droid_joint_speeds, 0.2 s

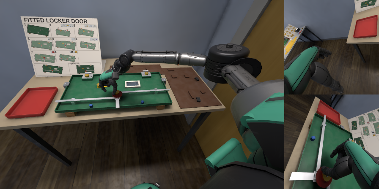R joints 90 46 -97 87 93 -42 -10, 579 -131 78, 0 0 -100, 67 75 0, 21, tips 26 22 124, 15 72 125, 6 43 74, -10 40 66, -22 39 60. L joints 70 106 -49 131 77 -73 51, 398 400 260, 1 -1 -100, -94 -34 -1, 96, tips 15 12 123, 21 -106 124, 4 -106 125, -13 -107 122, -28 -104 102. Torso joints 267. Base. Head -30 40. Camera 116 -41 499, 60 -38 -70, -49 -87 5

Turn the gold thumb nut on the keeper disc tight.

[-0.03, 0.06, 0.05, -0.04, 0.08, -0.03, -0.15, 0.83, -0.004, 0.004, -0.001, 0.000, 0.000, 0.000, 0.000, 0.000, 0.000, 0.000, 0.000, 0.000, 0.000, 0.000, 0.000, 0.01, 0.03, -0.01, 0.02, 0.02, 0.02, 0.00, 0.00, 0.000, 0.000, 0.000, 0.000, 0.000, 0.000, 0.000, 0.000, 0.000, 0.000, 0.000, 0.000, 0.000, 0.000, 0.000, 0.000, 0.000, 0.000, 0.00, 0.00, 0.00]
